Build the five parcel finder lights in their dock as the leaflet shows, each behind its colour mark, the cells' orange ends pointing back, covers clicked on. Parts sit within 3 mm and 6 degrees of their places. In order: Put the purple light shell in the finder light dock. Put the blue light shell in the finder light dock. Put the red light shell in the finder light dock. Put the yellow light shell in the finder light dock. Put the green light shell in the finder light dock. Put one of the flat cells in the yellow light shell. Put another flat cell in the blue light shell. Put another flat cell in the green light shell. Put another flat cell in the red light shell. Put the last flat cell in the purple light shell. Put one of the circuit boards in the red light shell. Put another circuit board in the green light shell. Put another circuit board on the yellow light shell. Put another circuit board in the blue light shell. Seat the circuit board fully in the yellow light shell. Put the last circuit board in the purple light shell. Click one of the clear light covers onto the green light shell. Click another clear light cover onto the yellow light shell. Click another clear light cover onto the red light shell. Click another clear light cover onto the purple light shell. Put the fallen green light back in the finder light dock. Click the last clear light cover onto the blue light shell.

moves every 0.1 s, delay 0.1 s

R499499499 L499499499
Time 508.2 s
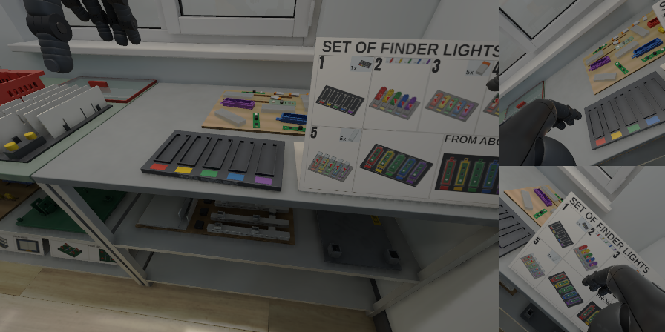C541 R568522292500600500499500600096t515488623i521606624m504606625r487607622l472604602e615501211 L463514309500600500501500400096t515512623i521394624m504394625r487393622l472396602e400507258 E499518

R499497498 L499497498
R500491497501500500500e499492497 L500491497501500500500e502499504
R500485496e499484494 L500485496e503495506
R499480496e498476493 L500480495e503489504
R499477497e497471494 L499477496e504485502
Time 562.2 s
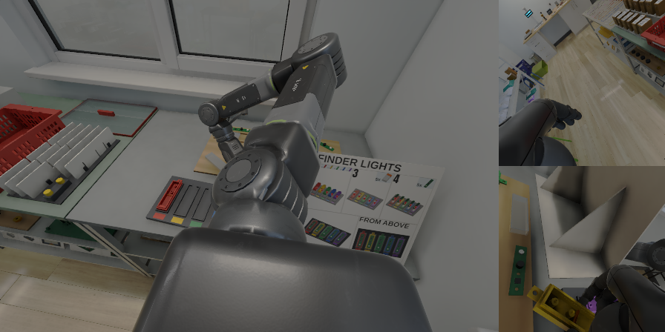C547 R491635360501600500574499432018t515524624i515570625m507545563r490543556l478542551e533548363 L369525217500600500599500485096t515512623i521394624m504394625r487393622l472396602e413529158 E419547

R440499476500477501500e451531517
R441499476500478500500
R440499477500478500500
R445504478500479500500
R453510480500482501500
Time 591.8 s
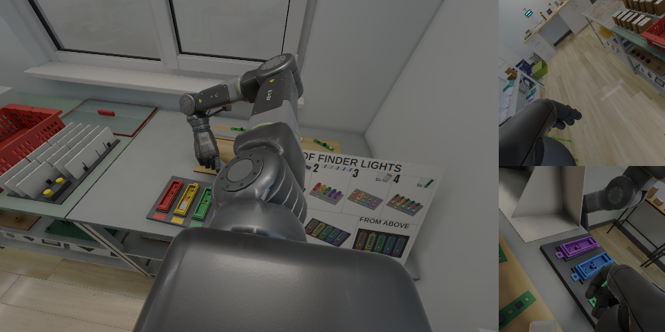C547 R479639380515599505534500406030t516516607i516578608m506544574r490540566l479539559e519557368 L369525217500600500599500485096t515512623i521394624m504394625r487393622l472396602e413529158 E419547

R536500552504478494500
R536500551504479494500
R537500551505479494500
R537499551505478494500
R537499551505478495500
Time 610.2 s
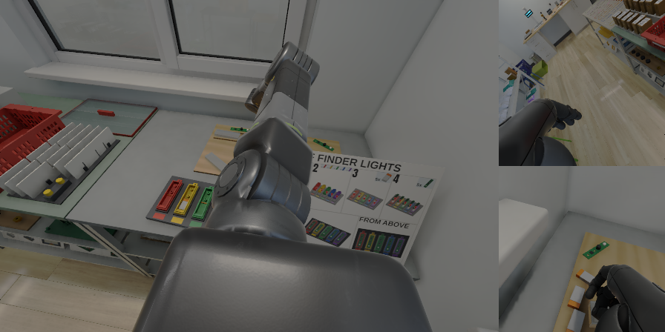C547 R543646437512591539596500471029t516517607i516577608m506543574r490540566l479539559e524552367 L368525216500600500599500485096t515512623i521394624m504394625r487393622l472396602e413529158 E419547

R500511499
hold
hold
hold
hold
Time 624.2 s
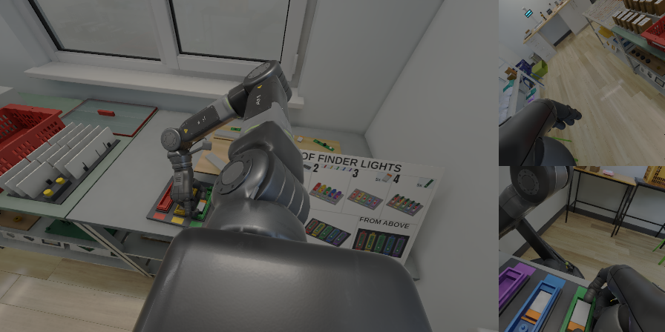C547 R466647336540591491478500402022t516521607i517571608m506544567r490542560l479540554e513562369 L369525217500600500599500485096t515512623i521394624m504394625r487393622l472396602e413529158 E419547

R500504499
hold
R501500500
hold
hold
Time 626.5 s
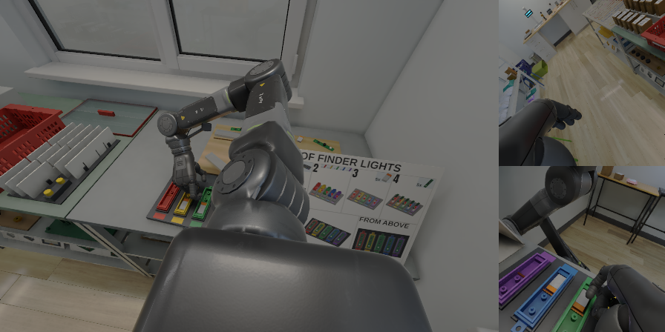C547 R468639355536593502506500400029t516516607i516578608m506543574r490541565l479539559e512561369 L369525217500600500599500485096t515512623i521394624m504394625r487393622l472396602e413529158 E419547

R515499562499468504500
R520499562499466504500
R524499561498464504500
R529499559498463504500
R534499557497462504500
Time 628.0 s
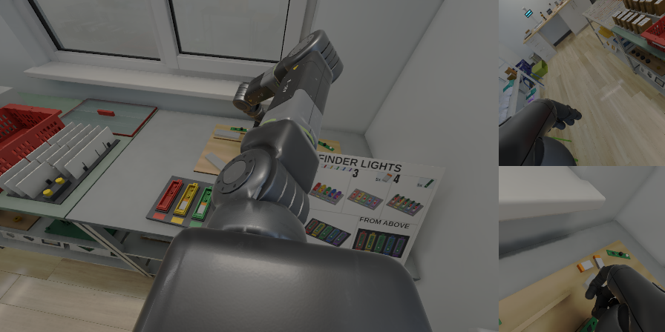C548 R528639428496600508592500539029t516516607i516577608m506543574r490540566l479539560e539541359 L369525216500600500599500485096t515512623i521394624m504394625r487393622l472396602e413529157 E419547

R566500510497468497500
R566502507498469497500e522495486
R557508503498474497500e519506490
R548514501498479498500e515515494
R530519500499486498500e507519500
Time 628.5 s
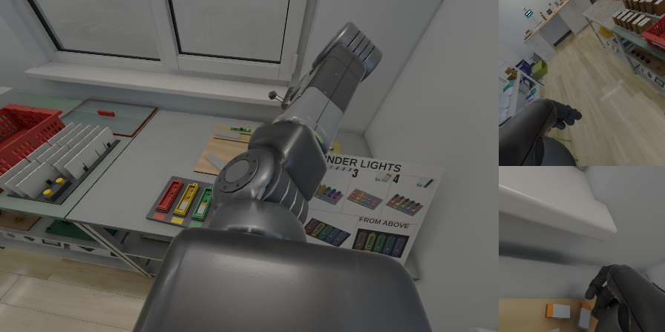C547 R560642432499600500561501579029t516516607i516577608m506543574r490540566l479539560e549542354 L368525216500600500599500485096t515512623i521394624m504394625r487393622l472396602e413529158 E419547

R515519500
R503512499501498499500
hold
hold
R499498499500500500500
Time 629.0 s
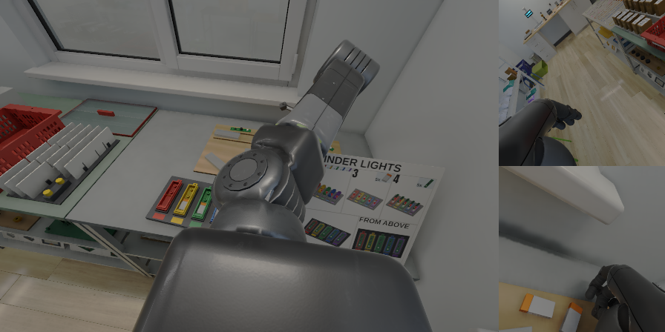C548 R566649432500600500553500585029t516516607i516577608m506543574r490540566l479539560e549546354 L368525216500600500599500485096t515512623i521394624m504394625r487393622l472396602e413529157 E419547

R499499499
hold
hold
hold
hold
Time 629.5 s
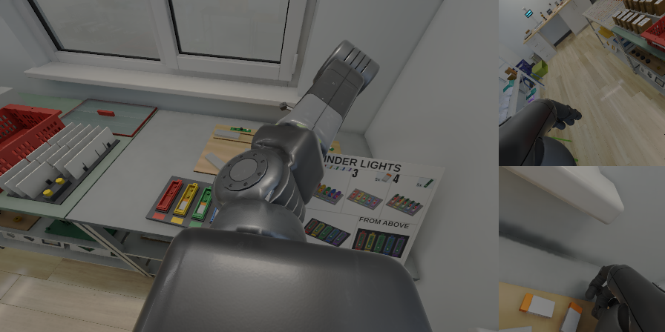C548 R566649432500600500553500585029t516516607i516577608m506543574r490540566l479539560e549546355 L368525216500600500599500485096t515512623i521394624m504394625r487393622l472396602e413529157 E419547

R498497499
hold
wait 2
R498503499
R498507499
R498509499
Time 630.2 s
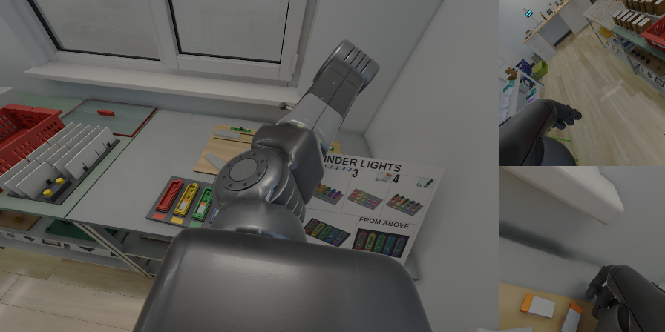C547 R566650433500600500553500585029t516516607i516577608m506543574r490540566l479539560e548547355 L368525216500600500599500485096t515512623i521394624m504394625r487393622l472396602e413529158 E419547

R499507499
R499505499
R499502499
hold
R499499498
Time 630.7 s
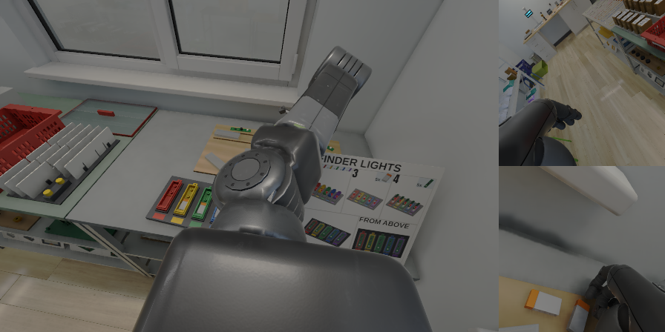C548 R566653433500600500553500585029t516516607i516577608m506543574r490540566l479539560e548549356 L368525216500600500599500485096t515512623i521394624m504394625r487393622l472396602e413529157 E419547

hold
Rt501505500i501495500
hold
Rt500504500i500495500
Rt500503500i501495500
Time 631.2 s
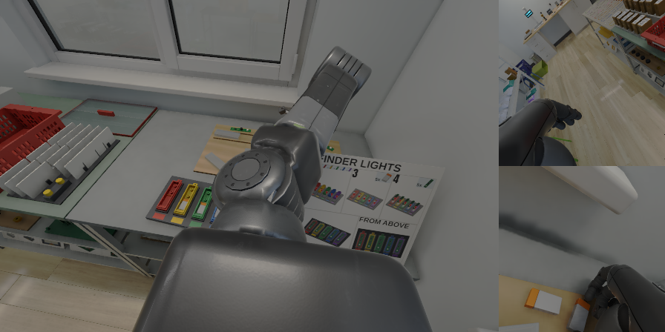C548 R566653432500600500553500585023t517520607i517573608m506543574r490540566l479539560e548549356 L368525216500600500599500485096t515512623i521394624m504394625r487393622l472396602e413529157 E419547

Ri501495500
Rt499499499i500498499
Rt500502499i500497498m500500497r500501498l500500498
Rr500500497
Rt501506499i501495499m500500497l501500497
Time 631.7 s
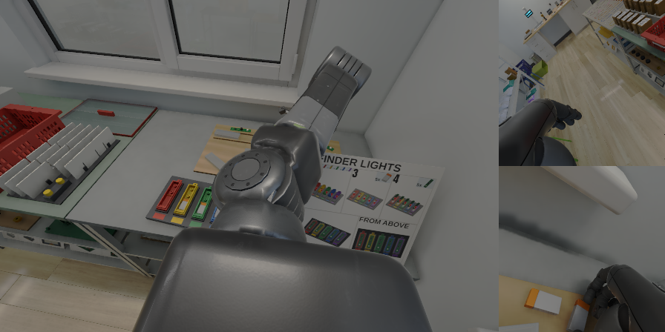C548 R566653432500600500553500585022t516520607i517571608m506543573r490540565l479539559e548549356 L368525216500600500599500485096t515512623i521394624m504394625r487393622l472396602e413529158 E419547

Rm500500497r500500497
Rm500500497r500500497l501501497
Rm500500497
Rm500500497r500500497l500500498
R499497499m500500497l500500498
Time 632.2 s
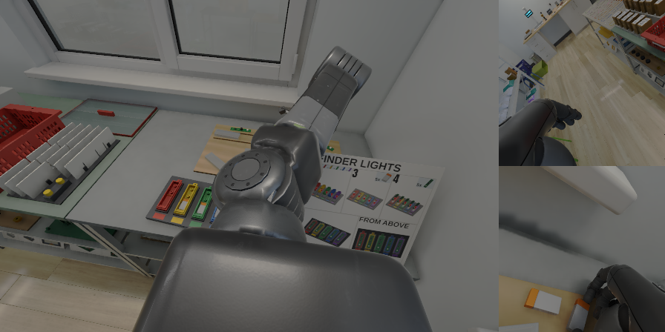C547 R566653432500600500553500585022t517521607i517571608m506544568r491540561l479540555e548549356 L368525216500600500599500485096t515512623i521394624m504394625r487393622l472396602e413529158 E419547

R499485499m500500497r499500497l500500498
R496472498
R480466494500499500500m500501497r500501498l500501498e505472491
R460468490500498500500e502471491
R444478486500497500500e499477494
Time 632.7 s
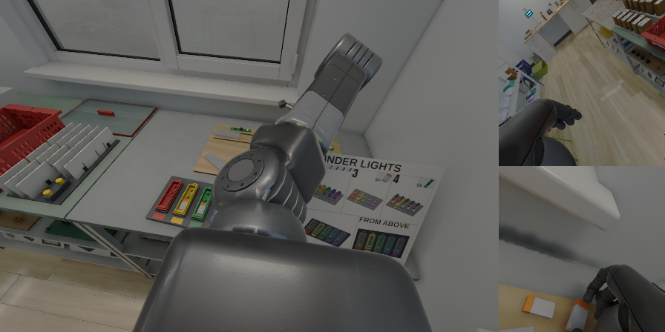C548 R561643431500600500552500585022t517521607i517571608m506544564r490540557l479541552e549538353 L368525216500600500599500485096t515512623i521394624m504394625r487393622l472396602e413529157 E419547

R436490482500496500500r499501499l500501499e496487498
R433497480500496500500e495494501
R435499478500496500500e495499503
R436499475500496501500r500502499e494502505
R437500472499496501500e492505507
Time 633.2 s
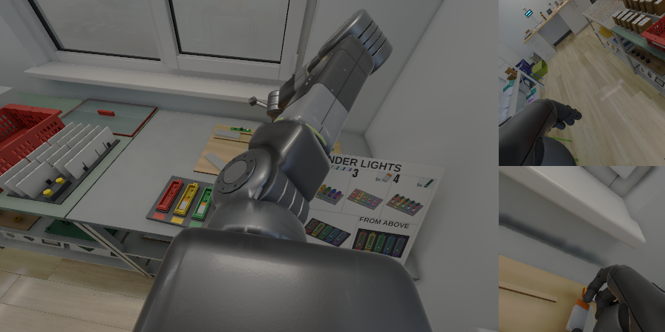C548 R526639421500600501546499589022t517521607i517571608m506545563r490542556l478542551e547535353 L368525217500600500599500485096t515512623i521394624m504394625r487393622l472396602e413529158 E419547

R437499470499496500500e489507509
R438499468500496500500e488509510
R440500466500495500500e486511511
R442500464500495500500e483514513
R444499461499496500500e480516514
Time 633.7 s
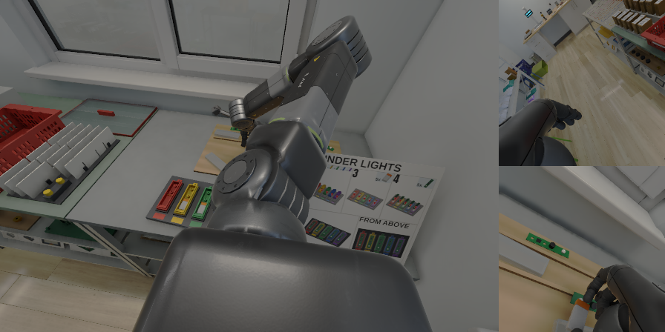C547 R498639406500600500540499592022t517521607i517571608m506545563r490543556l478542551e541540358 L369525216500600500599500485096t515512623i521394624m504394625r487393622l472396602e413529158 E419547

R445499460499496500500e477518515
R447499457500496500500e473521515
R447499455500496501500e471525514
R450499453500496500500
R452499452500496500500
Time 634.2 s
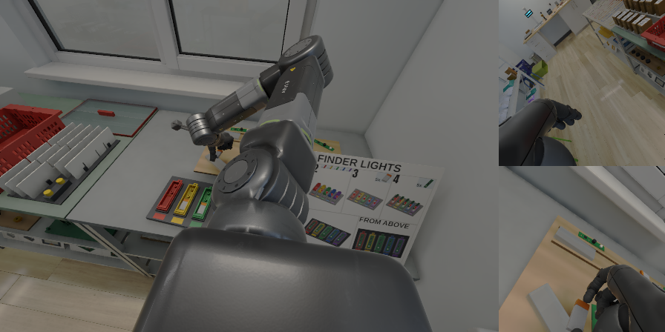C547 R470639385500600500533500594022t517521607i517571608m506545563r490543556l478542551e527551366 L369525216500600500599500485096t515512623i521394624m504394625r487393622l472396602e413529158 E419547

R454499449500496500500
R456500448499496500500
R458500446499496500500
R460500446500496500500
R465501450500496500500e449526495
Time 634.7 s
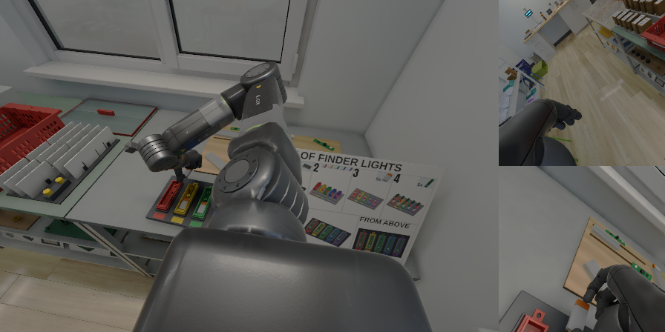C547 R445639356500600500526500597022t517521607i517571608m506545563r490543556l478542551e503567369 L369525217500600500599500485096t515512623i521394624m504394625r487393622l472396602e414529158 E419547

R471503455500497500500
R482509470500498500500
R492516484
R498512495
hold
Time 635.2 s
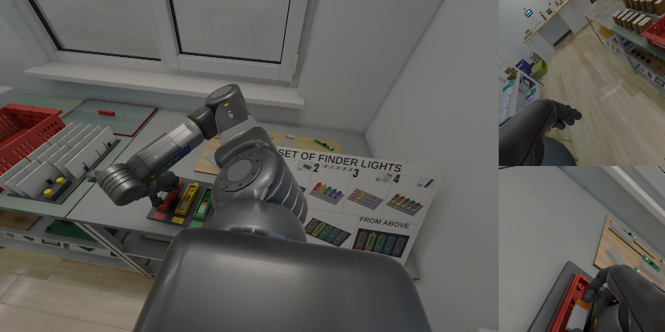C547 R437644343501600500523500597022t517521607i517571608m506545563r490543556l478542551e488576366 L369525217500600500599500485096t515512623i521394624m504394625r487393622l472396602e414529158 E419547

hold
hold
R501499499
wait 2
R502499500
R503499500
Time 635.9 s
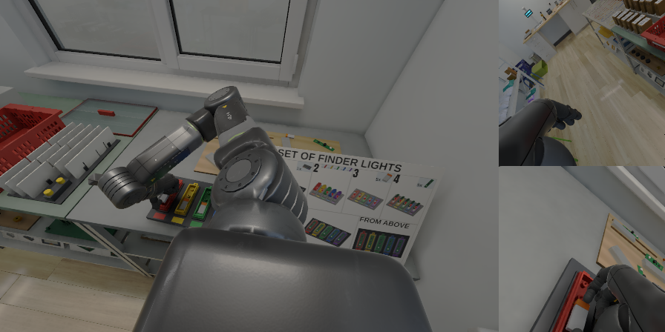C547 R437645343500600500523500597022t517521607i517571608m506545563r490543556l478542551e488576366 L369525217500600500599500485096t515512623i521394624m504394625r487393622l472396602e414529158 E419547

R502499499
hold
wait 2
R501502499
R500506499500499501500
R500507499
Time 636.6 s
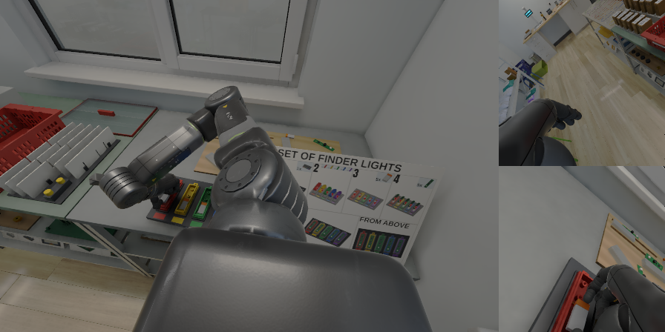C547 R437646343500600500523500597022t517521607i517571608m506545563r490543556l478542551e489576366 L369525217500600500599500485096t515512623i521394624m504394625r487393622l472396602e414529158 E419547

R500505499
R501503499
R501502499
hold
hold
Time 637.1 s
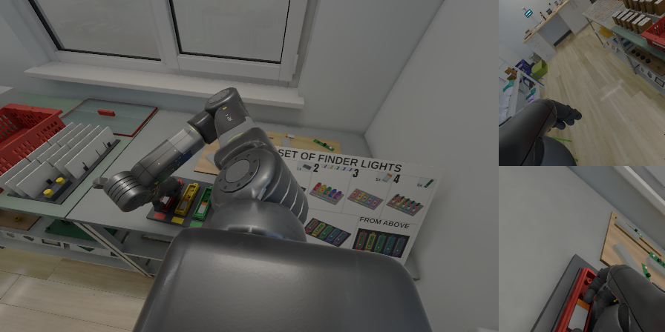C547 R437648343500600500522500598022t517521607i517571608m506545563r490543556l478542551e488577365 L369525217500600500599500485096t515512623i521394624m504394625r487393622l472396602e414529158 E419547

hold
Rt500502499i500497499
Rt499500500i500499500
Rt500499500i500501500
Rt500498500i500502500
Rt500497500i500503500
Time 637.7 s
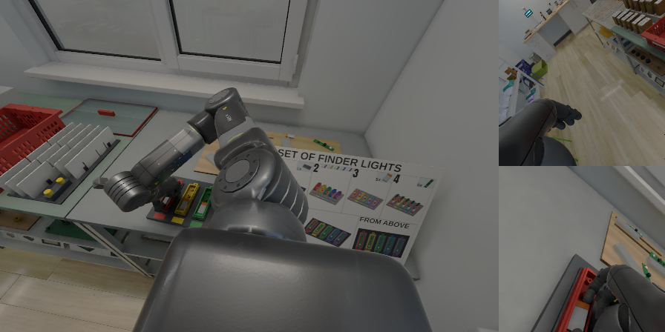C547 R437648343500600500522500598023t517520607i517572608m506545563r490543556l478542551e488577365 L369525217500600500599500485096t515512623i521394624m504394625r487393622l472396602e414529158 E419547

hold
Rt500498500
hold
R500491499t497495501i499504499m500499503r500499502l500499501
R500478499t497494501m500500506r500496503l501497503
R503474511501505501500t499497500m500498507r500499505l501498505
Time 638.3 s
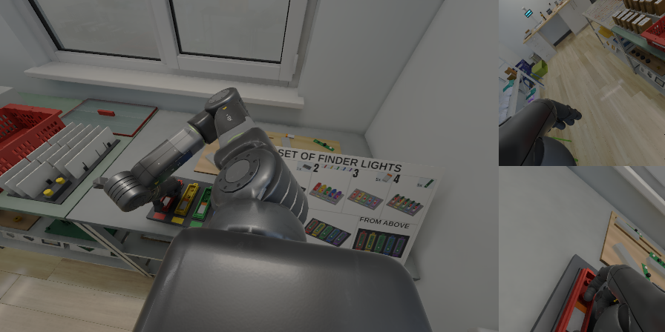C547 R437646343500600500522500598029t516516607i516576608m506544564r490542557l478541551e489576366 L369525217500600500599500485096t515512623i521394624m504394625r487393622l472396602e414529158 E419547

R507480531501514502500t501501500m500500506r500499504
R511489549502522504500t501502499m500500505r500501505l500500502
R514494558502527505500m500501504r500499505l500500503
R518497561503528505500
R521498560504528505500r500500502l500500503
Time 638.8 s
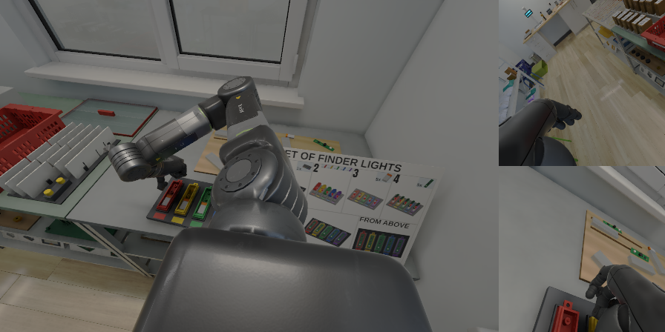C547 R441639364494600503552500585030t516516607i516578608m506544573r490540564l478539557e501568369 L369525217500600500599500485096t515512623i521394624m504394625r487393622l472396602e414529158 E419547

R524499559505528505500r500500501
R526499558505527504500
R529498556505526503500
R533498554505526503500l501500501
R537499551505525503500
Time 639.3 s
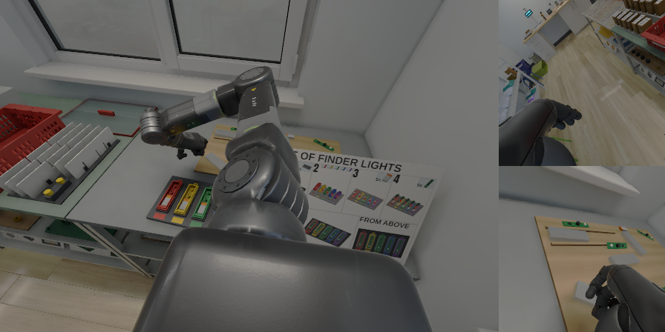C547 R454639395492599515586500551030t516516607i516578608m506544574r490540566l478539559e509563369 L369525217500600500599500485096t515512623i521394624m504394625r487393622l472396602e414529158 E419547

R541499549505524502500
R545498546505523501500
R548498541505522501500
R552498537505520500500
R554498533504518500500
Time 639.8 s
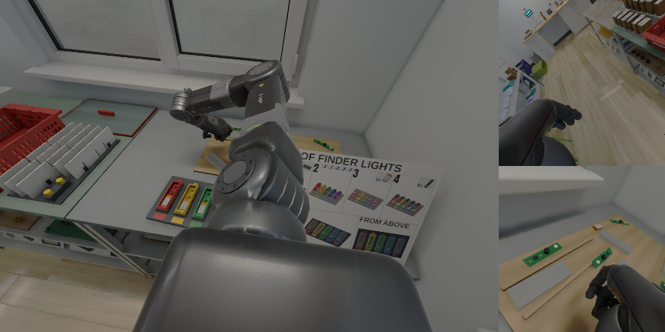C548 R477640419497597525599500511030t516516607i516578608m506544574r490540566l479539560e514560368 L369525216500600500599500485096t515512623i521394624m504394625r487393622l472396602e414529157 E419547

R557498529504516500500
R559499525504515500500
R561498520503513500500
R563498516502511499500e515492497
R564498513502509499500
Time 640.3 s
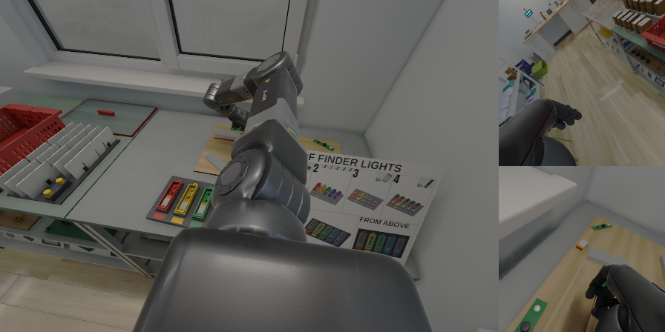C548 R507639433505595531599500485030t516516607i516578608m506544574r490540566l479539560e521555367 L368525216500600500599500485096t515512623i521394624m504394625r487393622l472396602e413529157 E419547

R563499509502508500500
R565499506502507499500
R565501503501505499500
R559505500501504500500
R552511498
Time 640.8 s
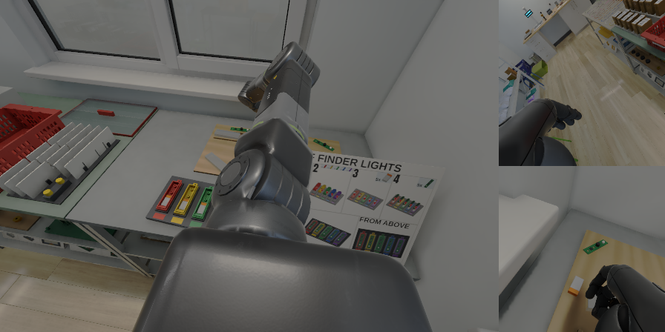C548 R540640437509594533596500473030t516516607i516578608m506544574r490540566l479539560e526550366 L368525216500600500599500485096t515512623i521394624m504394625r487393622l472396602e413529157 E419547

R537516497500502500500
R520519498
R507516498
hold
hold
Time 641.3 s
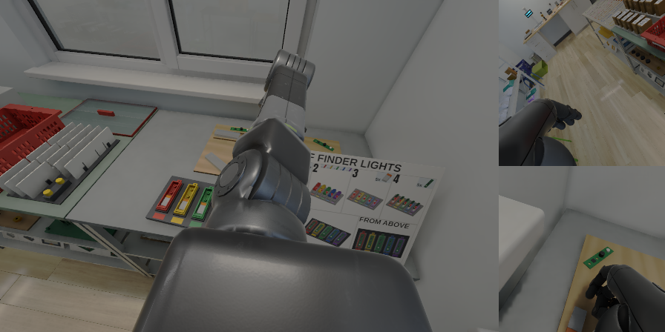C548 R554649437509594533596501471030t516516607i516578608m506544574r490540566l479539560e523555367 L369525216500600500599500485096t515512623i521394624m504394625r487393622l472396602e413529157 E419547

hold
hold
hold
hold
hold
R498498499
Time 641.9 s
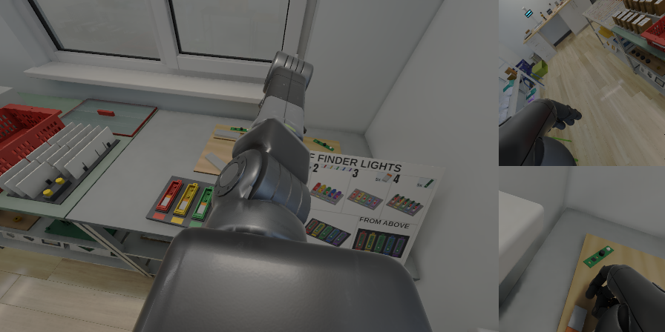C548 R554649437510594533596500470030t516516607i516578608m506544574r490540566l479539560e523555367 L368525216500600500599500485096t515512623i521394624m504394625r487393622l472396602e413529157 E419547

hold
hold
hold
R500503499
R500507499
R499508499500500499500
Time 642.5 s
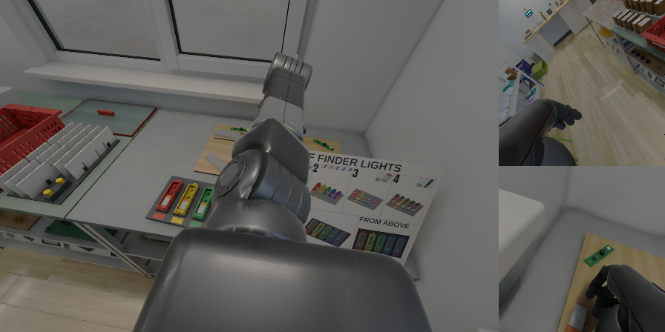C548 R554650437510594533595500470030t516516607i516578608m506544574r490540566l479539560e522556367 L368525216500600500599500485096t515512623i521394624m504394625r487393622l472396602e413529157 E419547

R499507499
R500504499
R499502498
R499500498
hold
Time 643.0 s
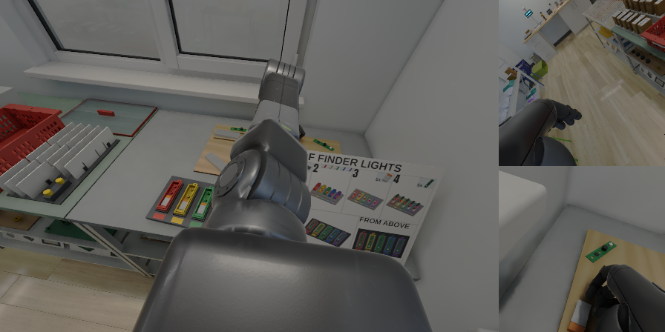C548 R554653437511594533596500470030t516516607i516578608m506544574r490540566l479539560e520559367 L369525216500600500599500485096t515512623i521394624m504394625r487393622l472396602e413529157 E419547

hold
Rt500502500i500497500
Rt501505500i501495500
Ri501495500
Rt501505500i501495500
Ri500495500
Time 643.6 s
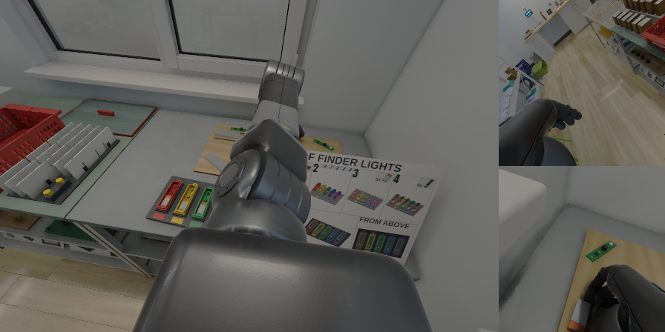C548 R554653437511594533596499470022t517521607i517572608m506544574r490540566l479539560e520559367 L368525216500600500599500485096t515512623i521394624m504394625r487393622l472396602e413529157 E419547

Rt500499500i500499500
Rt500500499i500498499m500500499r500500499l500500499
Rt500502498i501497498m500500497r500500497l500500497
hold
Rt500504499i501495499m500500497r500500497l500500497
Rm500500497r500500497l501500498
Rt500502500i500496500m500500497l501501498
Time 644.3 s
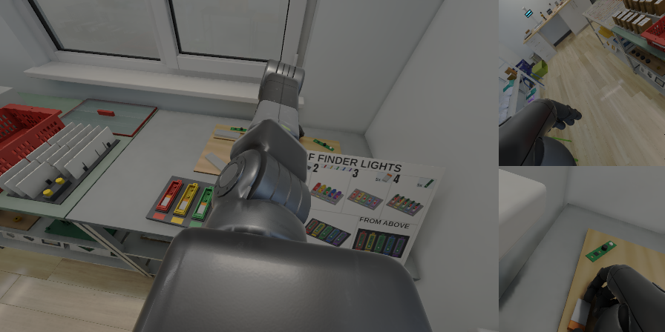C548 R554653437511594533596499470022t517521607i517571607m506544570r490540562l479539556e520559367 L369525216500600500599500485096t515512623i521394624m504394625r487393622l472396602e413529157 E419547

Rm500500497r500501498l500501498
Ri500497499
R499492499
R499480499
R496470491500503500500e522476494
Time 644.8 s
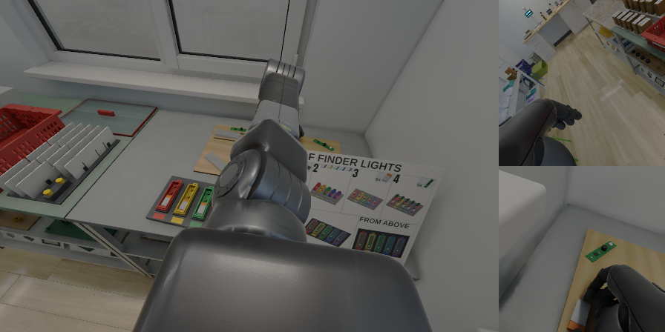C548 R554652437511594532596499470022t517521607i517571608m506544567r490541560l478540554e522556367 L369525216500600500599500485096t515512623i521394624m504394625r487393622l472396602e413529157 E419547

R489466477500508500500e528470490
R480472463500514500500
R474482453500519500500
R470493447500521500500t500503499i501496499
R468498444500522500500m500500499r499501499
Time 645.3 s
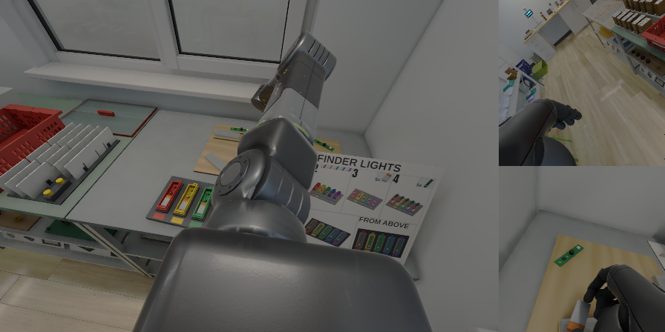C547 R545639421517594530587500451022t517521607i517571608m506544567r490541560l479540554e532543363 L368525216500600500599500485096t515512623i521394624m504394625r487393622l472396602e413529158 E419547

R468499443500523500500t500504498i501495498m500500498r500501498l500501499
R469499443499523500500l500501498e505499498
R469500443499523500500m500501498r500501498
R469500443499523500500m500501498r500501498l500500498
R469500444499523500500
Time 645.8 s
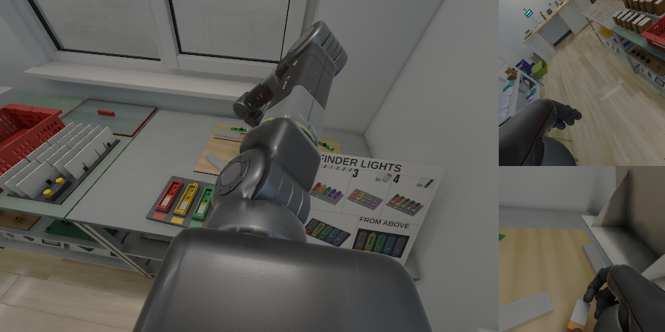C548 R530639393527594522562500421022t517521607i517571608m506545565r490542558l478541552e535540361 L368525216500600500599500485096t515512623i521394624m504394625r487393622l472396602e413529158 E419547

R469500444499523500500
R469500443499524500500e504501499
R470499443499524500500e504502499
R470499443499523501500e503502499
R470500443499523501500e502501499
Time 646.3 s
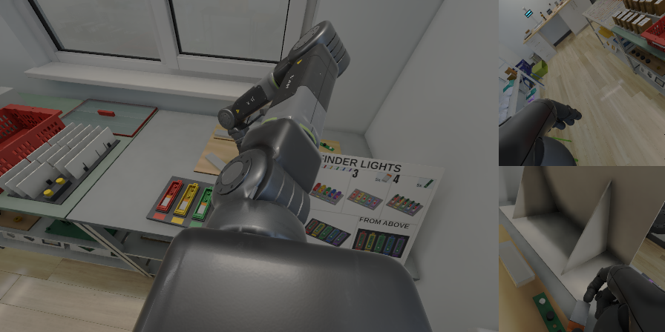C547 R513639361534594508523500403022t517521607i517571608m506545564r490543557l478541551e536541361 L368525217500600500599500485096t515512623i521394624m504394625r487393622l472396602e413529158 E419547

R469500443499523500500e501502500
R469500444499523500500e500503501
R471501447499522500500e498503502
R475503453499520500500e498503502
R482508464499515500500
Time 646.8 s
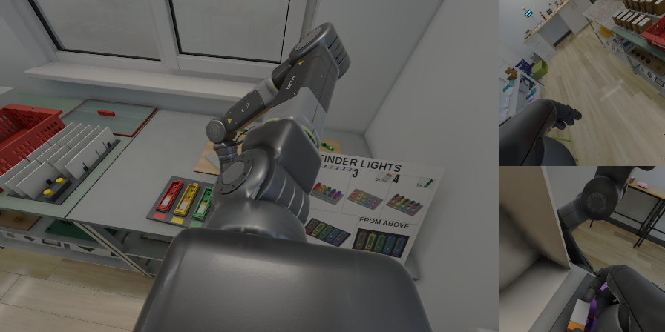C547 R498640335534594495485500401022t517521607i517571608m506545564r490543557l478541551e536542361 L368525217500600500599500485096t515512623i521394624m504394625r487393622l472396602e413529158 E419547

R490514479499509501500
R496514491
R499508497
Rt499502499i500496499
Ri500497499m500499501r499500501l501500501
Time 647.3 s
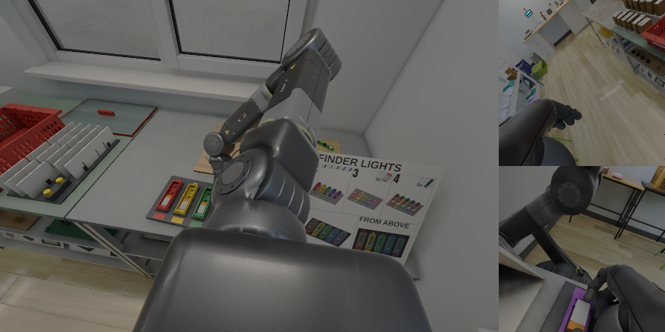C547 R496644329533594492478499402022t517521607i517571608m506545564r490543557l478541551e533544363 L369525217500600500599500485096t515512623i521394624m504394625r487393622l472396602e413529158 E419547

Rm500499503r500499502l501499502
Rt499501499r500499503l501499503
R500501500501500500500m500500503
R500502500501499500500
R500504500
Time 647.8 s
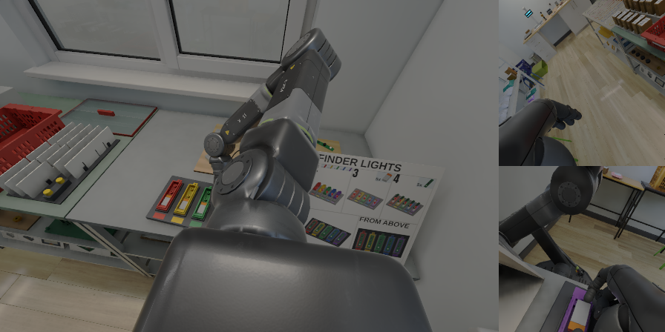C547 R496645329533594492478500402022t516521607i517571608m506544567r490542560l479540554e533544363 L369525217500600500599500485096t515512623i521394624m504394625r487393622l472396602e413529158 E419547

R500505499
R500506499
R499505499
R499503499
R500502499
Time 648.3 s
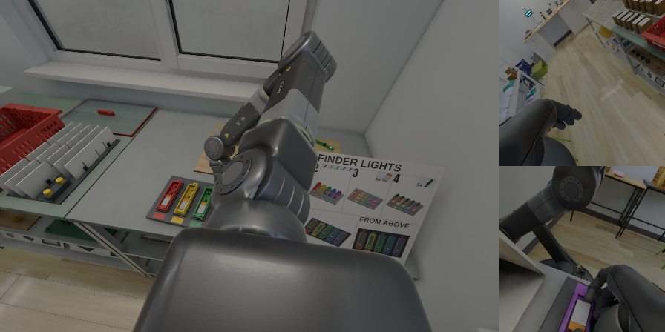C547 R496648329533594493479500402022t516521606i517571608m506544568r490542560l479540554e531546364 L369525217500600500599500485096t515512623i521394624m504394625r487393622l472396602e413529158 E419547

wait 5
R500500500
hold
hold
hold
Rt500501500i500498500
Rt500499500i500499500
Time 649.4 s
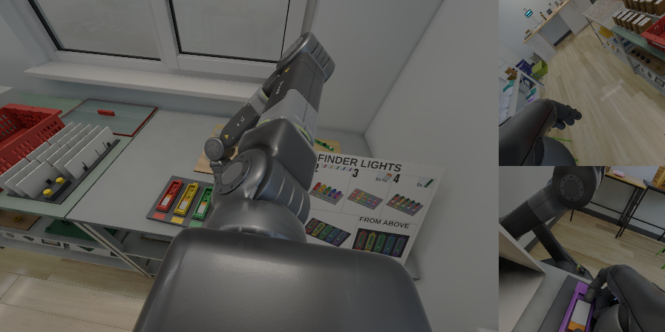C547 R496648329533594493479500402022t516521607i517571608m506544568r490542560l479540554e531546364 L369525217500600500599500485096t515512623i521394624m504394625r487393622l472396602e413529158 E419547

Ri500501500
Rt500498500i500502500
Rt500498500i500504500
hold
hold
Ri499503501
